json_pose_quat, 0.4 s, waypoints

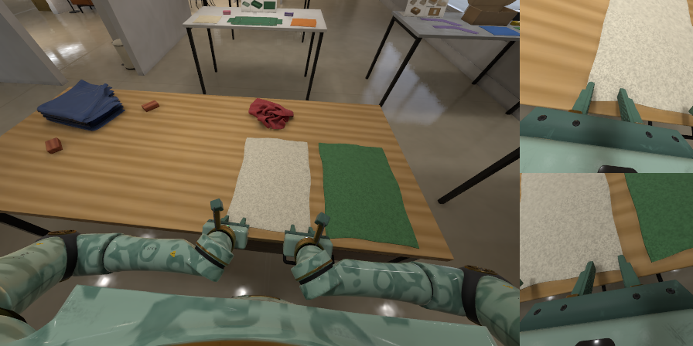R 333 -101 873, 68 -4 -74, -5 -100 0, 42. L 345 102 874, 68 -5 -73, -6 -100 1, 43. Base. Camera 122 6 1422, 60 5 -80, 8 -100 0
{"right": {"position": [0.333, -0.101, 0.873], "rotation": [0.009, 0.931, -0.026, 0.363], "gripper": 0.042}, "left": {"position": [0.345, 0.102, 0.874], "rotation": [0.014, 0.931, -0.028, 0.364], "gripper": 0.043}, "base": [0.000, 0.000, 0.000]}

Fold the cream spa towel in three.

{"right": {"position": [0.335, -0.102, 0.860]}, "left": {"position": [0.347, 0.103, 0.859]}}
